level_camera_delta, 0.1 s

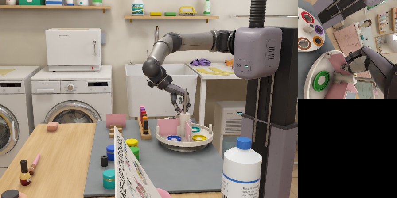R 126 373 1215, 12 95 -29, 98 -8 16, 0, tips 12 32 105, 19 44 105, 5 43 105, -8 36 48. Base. Camera 486, 0 26 97, 100 -1 0

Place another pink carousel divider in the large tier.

R500508500t500506498i499497499m499497499r500500500
